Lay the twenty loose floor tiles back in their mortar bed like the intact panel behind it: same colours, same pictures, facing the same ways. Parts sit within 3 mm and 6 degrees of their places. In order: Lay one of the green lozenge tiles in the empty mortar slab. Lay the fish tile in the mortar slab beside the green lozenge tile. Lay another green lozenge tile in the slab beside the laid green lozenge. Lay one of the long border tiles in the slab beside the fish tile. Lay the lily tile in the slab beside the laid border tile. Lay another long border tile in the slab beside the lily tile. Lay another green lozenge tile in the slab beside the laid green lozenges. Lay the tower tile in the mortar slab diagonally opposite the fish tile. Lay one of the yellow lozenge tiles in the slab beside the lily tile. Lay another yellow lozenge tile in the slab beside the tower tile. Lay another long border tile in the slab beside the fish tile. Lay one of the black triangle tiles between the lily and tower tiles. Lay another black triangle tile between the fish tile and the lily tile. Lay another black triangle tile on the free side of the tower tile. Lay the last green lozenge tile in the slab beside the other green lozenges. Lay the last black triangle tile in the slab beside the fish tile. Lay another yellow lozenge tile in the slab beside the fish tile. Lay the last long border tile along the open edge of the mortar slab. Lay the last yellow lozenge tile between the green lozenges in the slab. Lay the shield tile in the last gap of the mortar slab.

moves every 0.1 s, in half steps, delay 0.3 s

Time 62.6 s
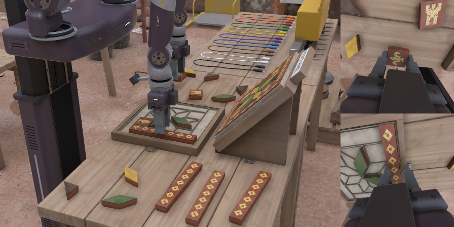C527 R486665547499600501466501406036e484538547 L501668655500600501455500411048e494541654

R507496466500480500500 L499480450500522500500
R515496441500466500500e493498475 L500472416500536500500e510474422
R522496420500456500500 L499472392500546500500
R522498420500456500500 L499482392498546499500
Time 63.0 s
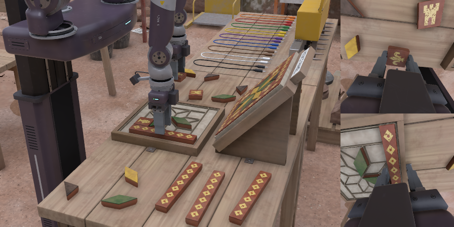C527 R486665546499600501469500405047e484538547 L501667653501600501452501412048e497540653

R518500436500464500500 L499490413497538501500
R515498452500472500500 L498494436497530501500
R514498460501476498500 L500496448498526499500
R515498459501476498500 L501496444498526499500
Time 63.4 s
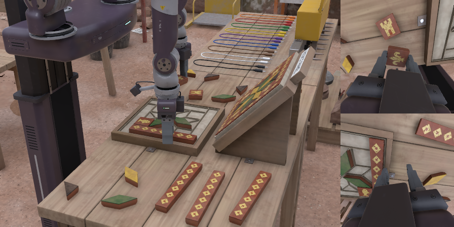C527 R490665531499600500498500400047e482538536 L501663632501600501428502430048e498536634

R521500439500466500500 L502496421498534499500
R525502419500452500500e492508477 L503496393498546499500e489500416
R528502406500446500500e487512473 L503498378499552502500e496502399
R526502405502446501500e486514475 L502498373499554502500e497502397
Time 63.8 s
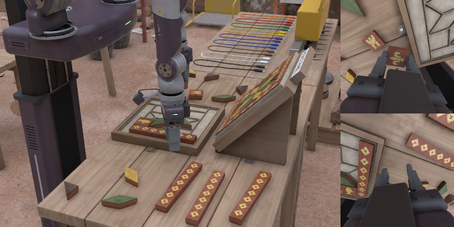C527 R493665523499600501517501401047e482539529 L501662620501600501416501446048e496535623

R523502419503454499500 L504498391500546500500
R518500436501462498500 L503498413498538499500
R513500447498468499500 L504498426498532499500
R512498455498472499500 L503496434499530497500
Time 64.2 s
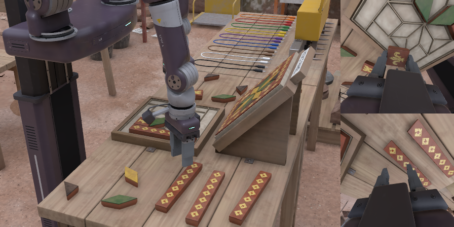C527 R499665504498600501552502414047e478543519 L501662595500600500402500479048e495536603

R512498461498476499500 L500498448498524499500
R510500470500480500500 L498500458497518501500
R510498471498482499500 L498500462500516500500
R509498473498484499500 L500498463500518500500
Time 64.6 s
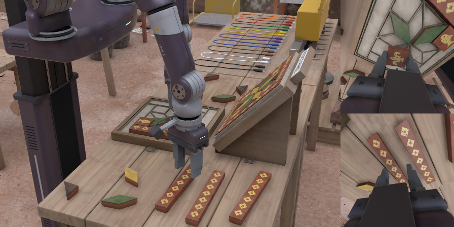C527 R502666492499600502569502428047e475547513 L501662580501600500400501502048e491537594

R508498475500484500500 L499498465500518500500
R508498469500482500500 L500498459498518499500
R515498452498472499500 L502500438498528499500
R517500442498464499500 L501500423500534500500
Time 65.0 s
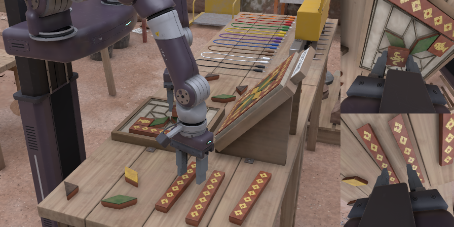C527 R504666486498600501578502438047e475550510 L501663572500600500401500514048e489538590

R513500451500470500500 L499498435500528500500
R508498469500482500500 L499498456498518499500
R505496489498492499500 L499498482498510499500
R500496500
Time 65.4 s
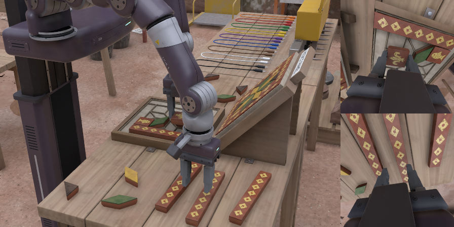C527 R508667476498600501589502455047e473557507 L501663558500600500406500534048e486542585

hold
hold
hold
hold
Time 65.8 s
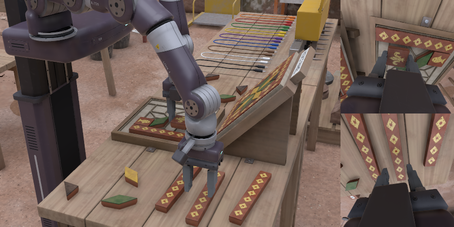C527 R509667473498600501592502460047e473560505 L501663554501600500408501540048e485543583

R500496504 L500498504
L500498506
R500498504
hold
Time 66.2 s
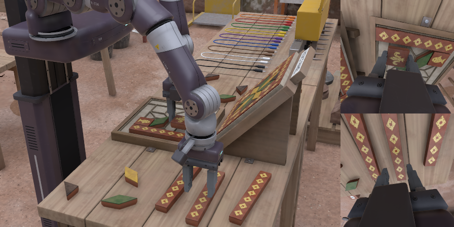C527 R508667473498600501592502460047e473560505 L501663554501600500408501539048e485543583

hold
R500498504
R508510518 L499506502
R516524535501500498500 L501514503501498503500
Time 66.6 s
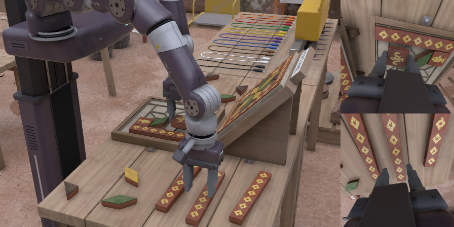C527 R509667473498600501592502460047e473560506 L501663555501600500408501539048e485543583

R519534543 L501524503
R519536538 L501528503500500500500
R512526524 L498524504
R503516514 L497516501
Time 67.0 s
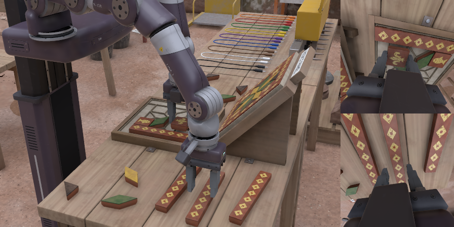C527 R511670477499600501592502460047e474562507 L502665555500600500408500539048e486545583

R500506506 L497508501
R499502502498500499460 L499502502500500500510
R499498502498500499460 L499498502500500500506
R499498502500500500470
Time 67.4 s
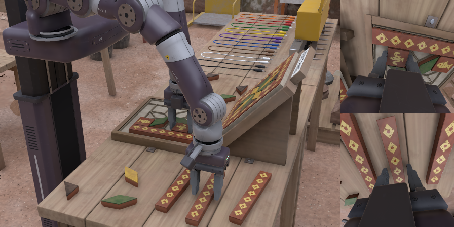C527 R513676481499600501592502460047e477566510 L501670555500600500408500539048e486550581

hold
R499496502 L498496504
R499484502 L499486502
R497470503 L500474504
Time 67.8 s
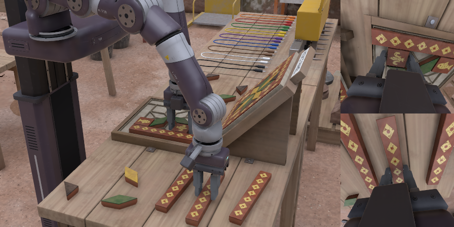C527 R513676481499600501592501460031e477567510 L501670555500600500408500539054e486550581

R485456509 L504468512498502499500
R469452518 L509472525500506500496
R450454531 L518482540500512500500
R437460548 L528490553500516500500
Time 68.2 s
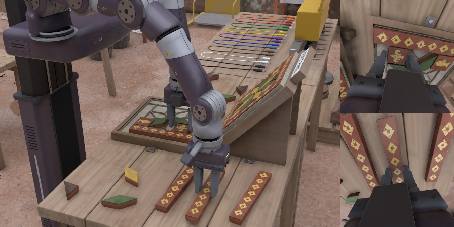C527 R513673481499600501592501460031e477564510 L502667555500600500408500539054e486548582

R431470573 L535496566500520500500
R435478594499498502500 L540500577500522500500
R450488611 L544504583500524500500
R470492620 L544504583500524500500
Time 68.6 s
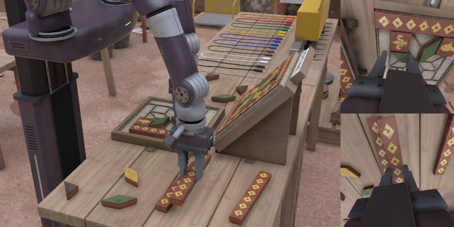C527 R503664488500600500592500460031e474549511 L506664563500600500412500547050e489543586

R492496624 L544506583500526500500
R509498625 L544506583500526500500
R523500624 L545506581500524500500
R532500621 L543506580501524498500
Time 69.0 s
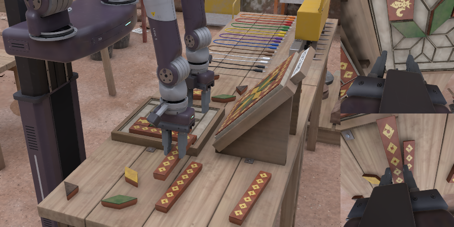C527 R494662511499600500592501461031e476539520 L516665580500600499421500562050e498541595

R539500620 L542506582499524497500
R545500616 L543504580499524497500
R552500615501498498500 L545504581501524498500
R556500612 L543504580501526498500
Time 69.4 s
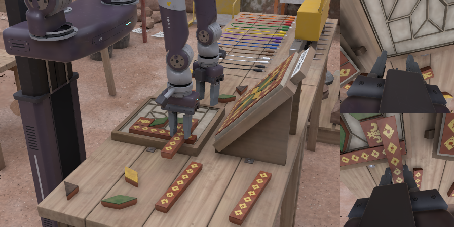C527 R499663535499600499592501461031e483537538 L525666596500600499434500575050e507542606

R553498602 L539502572500524500500
R548498589503500499500 L534500564502520501500
R534498564 L524500547503514499500
R523498540 L514498529501508498500
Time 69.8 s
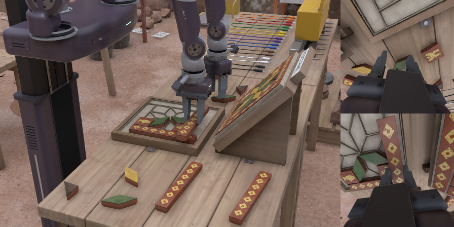C527 R510663558499600499592501461031e487539557 L534667613500600498448501586050e514543619

R512496518 L505498513501504498500
R502498505
hold
hold
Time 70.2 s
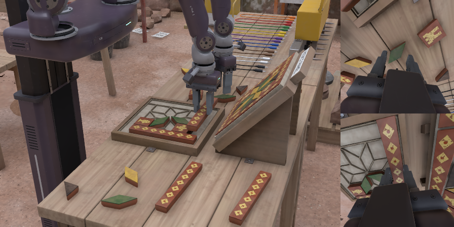C527 R517663570499600500592501461031e488542566 L539668622500600499456501590050e518544627

hold
hold
R496496498 L497496497
R497496497
L497496497
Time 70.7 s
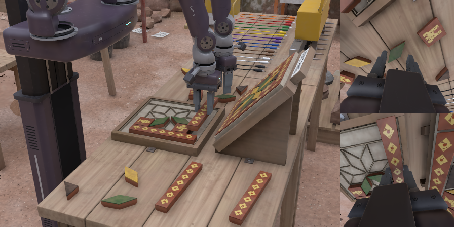C527 R517663570499600500592501461031e488543567 L540668622500600499456501590050e518544628

hold
hold
hold
R496504498 L500510500500502500500
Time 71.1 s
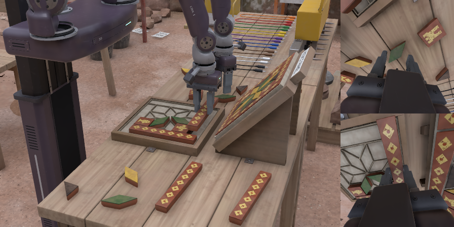C527 R517663570499600500592501461031e488543567 L539668621500600499456501590050e518544627

R495514496 L503522499500504500500
R497524497 L504530500500506500500
R498526499 L504528500
R496524500 L502524501501502498500
R498514499 L500516500499502497500
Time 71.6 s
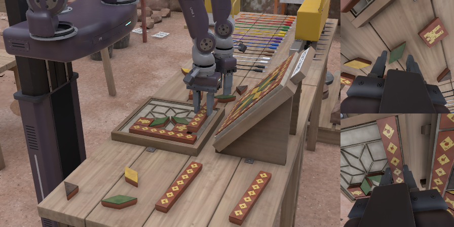C527 R517665569499600500592501461031e488544566 L540670621500600499458501591050e519546627

R496506498 L498506499
R498502499500500500510 L498500499500500500460
R498500499500500500505 L498498499500500500460
L498500499500500500464
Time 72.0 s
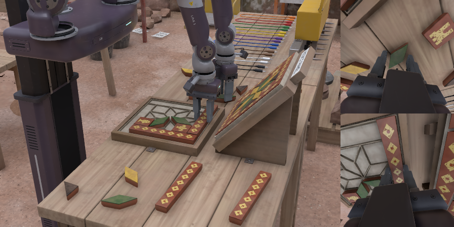C527 R517670569499600500592501461031e489549567 L541675622500600499460501592050e520551627

hold
R496496498 L497498501
R496486498 L497486501
R496474498 L496472498
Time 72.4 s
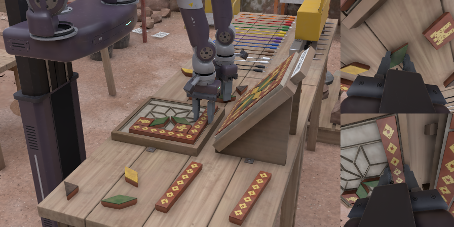C527 R517670569499600500592501461036e490549566 L541676622500600499460501592033e520552627

R487470488500498500500 L489458491501496498500
R475474472500494500514 L481454483500492500500
R460482451500490500500 L468456472500484500500
R446492432500488500500 L458464459502478501500
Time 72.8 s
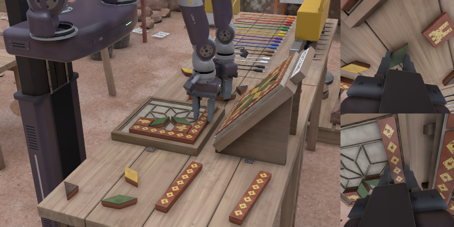C527 R517668569499600500592501461036e489547566 L541673622500600499460501592033e519549627

R430500413500484500500 L447474450502472501500
R420504400500480500500 L441480443499468502500
R413506395499480502500 L438488440499466502500
R412508393497480501500 L436492439499466502500
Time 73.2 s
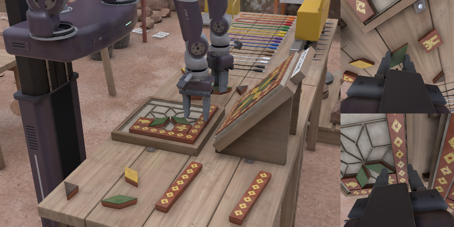C527 R510664560499600500594501467050e487541560 L535665616501600499450501587033e515541623

R414508393498478499500 L436498441500466500500
R415506396500478500500 L436500441500464500500
R418504395499480502500 L436500439500464500500
R420504394497480501500 L436500439500466500500
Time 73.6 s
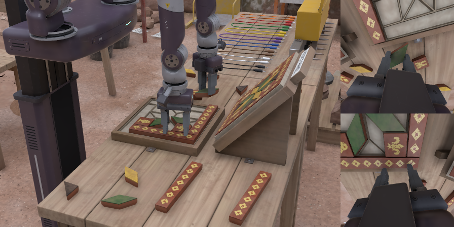C527 R493666539499600500598501481050e483539542 L523662604501600500431501573033e508537613

R426502402497480501500 L442502446500468500500
R434500412497482501500 L450502453500472500500
R455500436497488501500 L465500464500480500500
R472498458497494501500 L477498477500486500500
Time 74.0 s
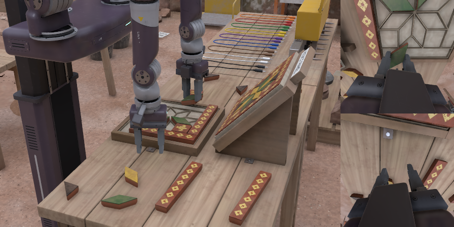C527 R475668519499600501600501496050e470541522 L510663592501600499416501554033e500537600

R489496480497496501500 L491498490
R496496494 L498498499500498500500
hold
hold
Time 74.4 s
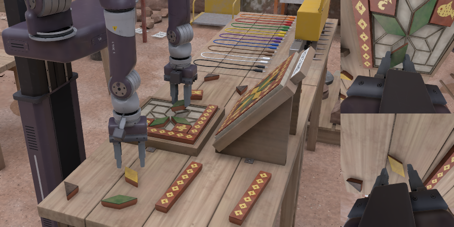C527 R465668505500600501600500505050e460541511 L502663584500600499408501540033e494537593

hold
hold
R501498503 L498500504
hold
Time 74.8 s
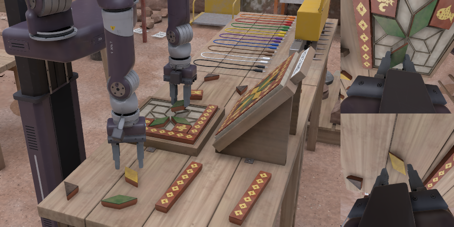C527 R464668504499600500600501506050e459541511 L502663583500600499408500539033e494537593

L500498504
hold
hold
hold
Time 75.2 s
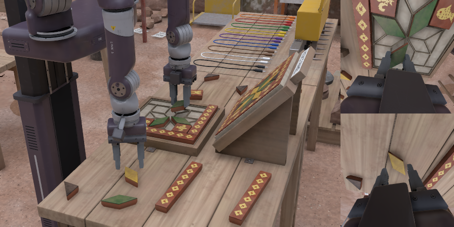C527 R465668504499600500600501506050e459541511 L501663584500600500408500539033e494537592

L499506502
L499516502
L499524502
L499528502
L498524504
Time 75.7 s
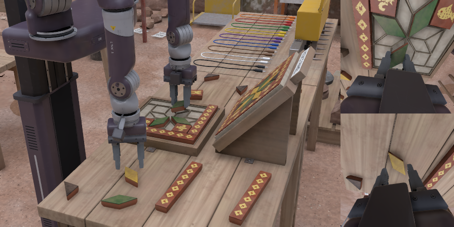C527 R465668504499600500600501506050e459541511 L502664584500600500408500539033e494537592

L498516504
L499508502
L499504502500500500510
L499502502500500500506
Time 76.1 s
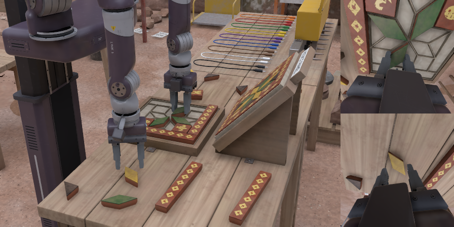C527 R465668504499600500600501506050e459541511 L502670584500600500408500539033e495543591

hold
L499498502
L499496502
L499484502
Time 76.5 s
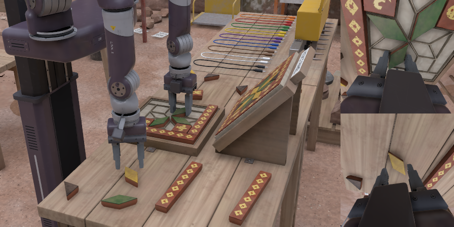C527 R465668504499600500600501506050e459541511 L502671584500600500408500539039e496544591

L500472504
L502470516500498500500
L506476533500494500526
L513484553500492500500
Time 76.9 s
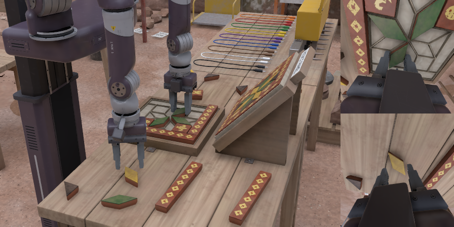C527 R465668504499600500600501506050e459541511 L502669584500600500408500539039e496543591

L520494571500488500500
L525504590500484500500
L528508605500482500500
L530512612500480500500
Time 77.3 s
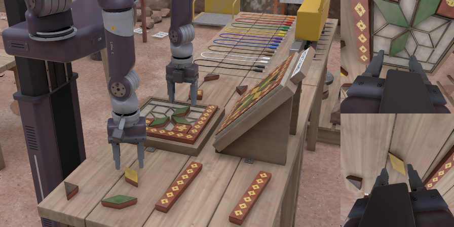C527 R465668504499600500600501506050e459541511 L504664591500600500406501535065e498538596

L528512611500480500500
L526510604501480498500
L524506590503484499500
L518502566503488499500
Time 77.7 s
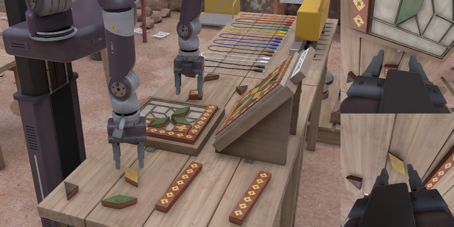C527 R465668504499600500600501506050e459541511 L510667613500600499402500522065e509539610

L511500541503492499500
L505500519
hold
L499498502500500500500
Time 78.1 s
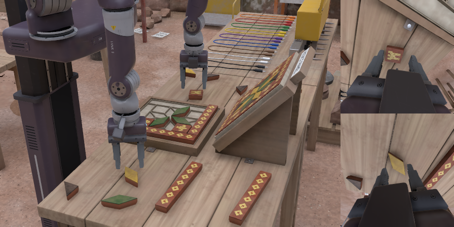C527 R465668505499600500600501506050e459541511 L515668629500600499401500512065e516541628

hold
hold
L501512503500502500500
L505524504
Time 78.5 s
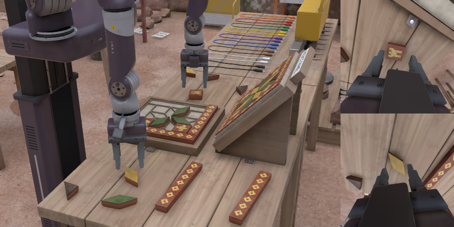C527 R465668504499600500600501506050e459541511 L515668631500600500401500511065e517541630

L505530504501504498500
L505528504499504497500
L503522503
L501516503
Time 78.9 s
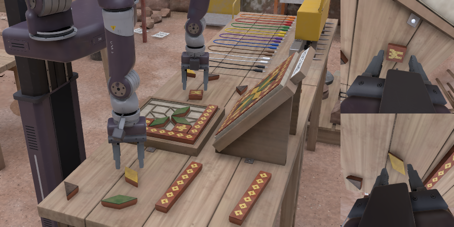C527 R465668504499600500600501506050e459541511 L516671631500600500401500512065e518543631

L500508500
L497502501500500500460
L497500501500500500460
L499498502500500500460
